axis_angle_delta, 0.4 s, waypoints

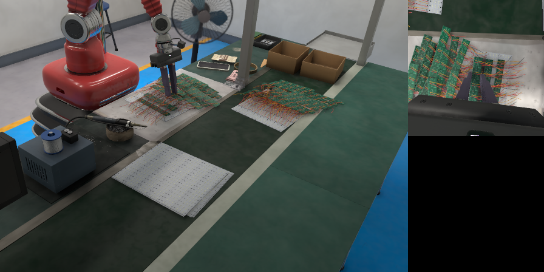R 385 116 50, 23 -3 -97, -12 -99 0, 25. Camera 1272 -1019 789, -44 71 -55, 82 57 7

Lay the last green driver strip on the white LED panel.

position: -0.1 0.0 -2.0; rotation: 0.42 0.52 -0.75 0.2; gripper: 4.0
